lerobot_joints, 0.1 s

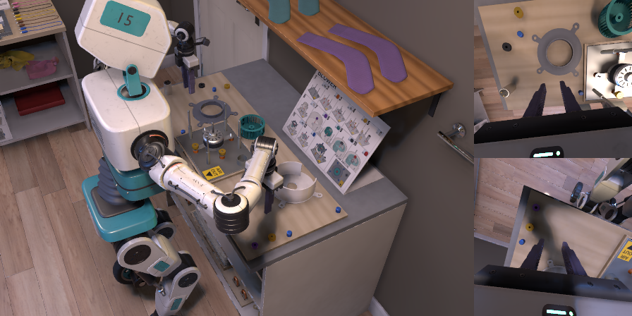R joints 123 76 -125 126 -85 83 34, 350 -331 903, 0 1 -100, -22 98 1, 47. L joints 122 71 -118 119 -80 88 -132, 380 330 946, 0 0 -100, 6 -100 0, 37. Torso joints 333. Base. Camera -227 -1247 2142, 34 64 -69, 89 -46 0
{"right_j1.pos": 122.5, "right_j2.pos": 76.0, "right_j3.pos": -124.9, "right_j4.pos": 125.6, "right_j5.pos": -85.3, "right_j6.pos": 82.9, "right_j7.pos": 34.2, "right_grip.pos": 37, "left_j1.pos": 122.4, "left_j2.pos": 71.3, "left_j3.pos": -117.8, "left_j4.pos": 119.0, "left_j5.pos": -79.9, "left_j6.pos": 87.7, "left_j7.pos": -131.7, "left_grip.pos": 29, "t1.pos": 332.9, "forward.pos": 0.0, "left.pos": 0.0, "turn_left.pos": 0.0}

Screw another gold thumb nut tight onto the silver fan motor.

{"right_j1.pos": 121.6, "right_j2.pos": 83.5, "right_j3.pos": -125.1, "right_j4.pos": 123.1, "right_j5.pos": -89.1, "right_j6.pos": 84.8, "right_j7.pos": 16.7, "right_grip.pos": 37, "left_j1.pos": 122.3, "left_j2.pos": 71.2, "left_j3.pos": -117.8, "left_j4.pos": 119.0, "left_j5.pos": -79.9, "left_j6.pos": 87.7, "left_j7.pos": -131.6, "left_grip.pos": 29, "t1.pos": 332.9, "forward.pos": -0.2, "left.pos": 0.0, "turn_left.pos": 0.0}
